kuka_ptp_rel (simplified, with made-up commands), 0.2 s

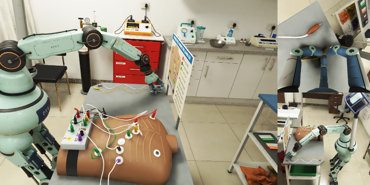R joints -24 68 50 -30 33 109, 728 274 5, 50 -4 -86, 38 -89 26, 10, tips 0 -12 132, 14 7 132, -10 6 133. Torso joints 303. Base. Camera 538 -828 631, 5 86 -50, 100 -2 6

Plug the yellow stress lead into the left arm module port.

PTP_REL {A1 0.00, A2 -0.13, A3 0.28, A4 -0.12, A5 -0.14, A6 0.14}
GRIP(0.0)
